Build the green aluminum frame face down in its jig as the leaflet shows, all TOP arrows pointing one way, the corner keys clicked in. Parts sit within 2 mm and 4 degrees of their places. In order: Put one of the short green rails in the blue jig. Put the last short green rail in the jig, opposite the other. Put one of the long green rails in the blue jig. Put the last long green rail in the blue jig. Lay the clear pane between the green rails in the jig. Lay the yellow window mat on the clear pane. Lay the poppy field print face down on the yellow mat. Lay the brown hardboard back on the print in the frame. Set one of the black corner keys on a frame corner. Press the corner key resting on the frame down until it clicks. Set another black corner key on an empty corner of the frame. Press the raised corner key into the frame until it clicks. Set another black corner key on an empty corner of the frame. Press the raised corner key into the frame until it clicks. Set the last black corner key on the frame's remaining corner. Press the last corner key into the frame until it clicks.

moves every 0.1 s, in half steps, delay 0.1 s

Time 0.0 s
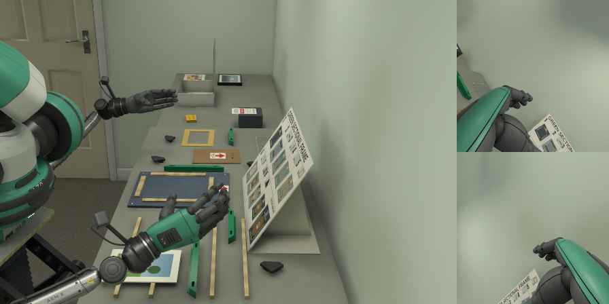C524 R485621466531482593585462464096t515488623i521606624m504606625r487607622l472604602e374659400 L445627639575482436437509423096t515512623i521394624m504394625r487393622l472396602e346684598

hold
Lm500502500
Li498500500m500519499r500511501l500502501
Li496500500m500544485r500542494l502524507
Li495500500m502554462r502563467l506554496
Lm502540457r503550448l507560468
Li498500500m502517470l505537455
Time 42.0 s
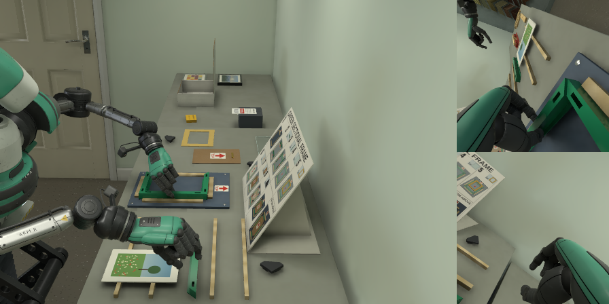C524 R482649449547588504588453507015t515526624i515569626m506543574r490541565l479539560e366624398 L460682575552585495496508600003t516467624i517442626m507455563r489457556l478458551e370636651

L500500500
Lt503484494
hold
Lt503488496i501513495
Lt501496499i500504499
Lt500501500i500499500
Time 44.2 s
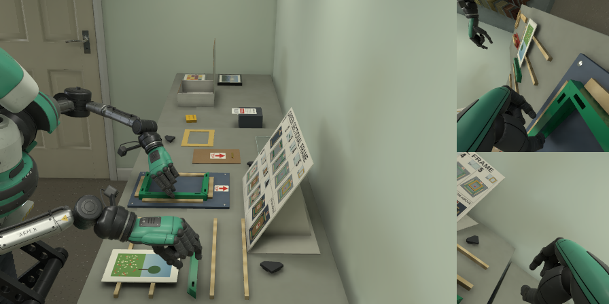C524 R482649449547588504588453507015t515526624i515569626m506543574r490541565l479539560e366624398 L460679575552585495496508600015t515474624i515431626m506457574r490460566l479461559e370636651

L500460500
L500476500
hold
hold
hold
B500502500
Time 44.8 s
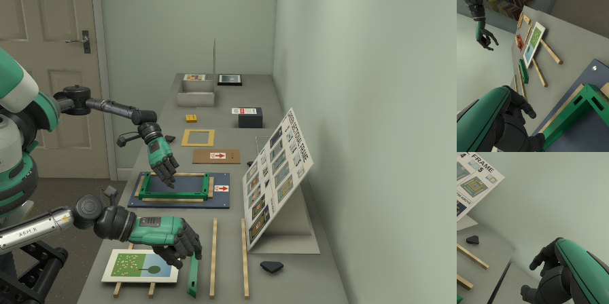C524 R482649449547588504588453507015t515526624i515569626m506543574r490541565l479539560e366624398 L460672575552585495496508600015t515474624i515431626m506457574r490460566l479461559e370634652

B500507500
B500514500
B500521500
B500528500
B500535500
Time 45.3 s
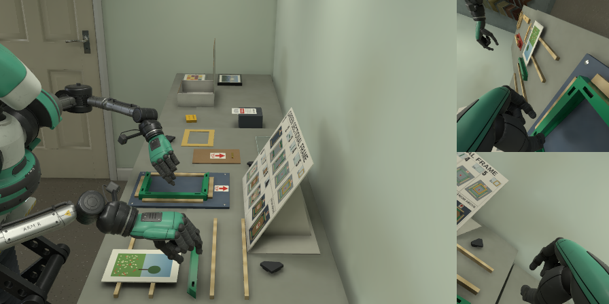C524 R482649455547588504588453507015t515526624i515569626m506543574r490541565l479539560e366624404 L460672582552585496496508600015t515474624i515431626m506457574r490460566l479461559e370634657

B500541500
B500546500
B500551499
B500555499
B500558500
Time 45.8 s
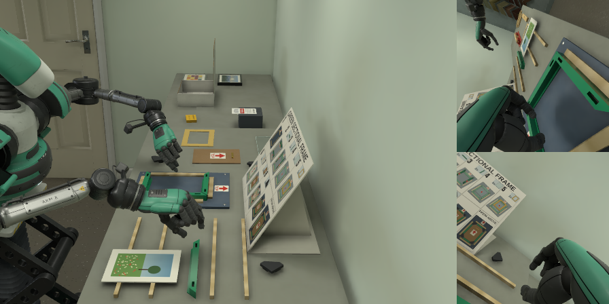C524 R482649480547588504588453507015t515526624i515569626m506543574r490541565l479539560e366624427 L460672606552585495496508600015t515474624i515431626m506457574r490460566l479461559e370634680

B500560500
B500562500
B500562500
B500562500
B500561500
